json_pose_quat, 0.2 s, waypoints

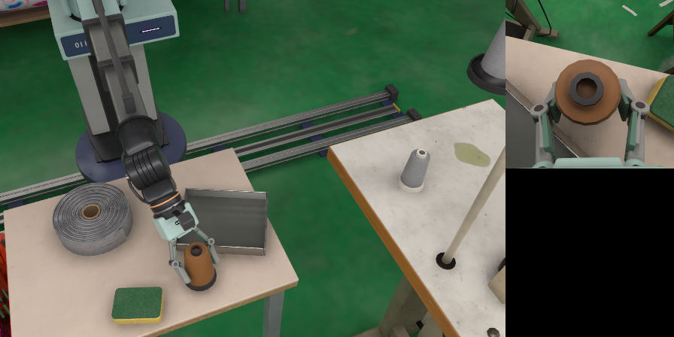R 928 40 58, 66 20 -73, 28 -96 0, 59. Camera 1440 -46 941, -61 24 -75, 36 93 0
{"arm": {"position": [0.928, 0.040, 0.058], "rotation": [0.053, -0.920, -0.134, -0.365], "gripper": 0.059}}

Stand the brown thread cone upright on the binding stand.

{"arm": {"position": [0.928, 0.038, 0.054], "gripper": 0.050}}
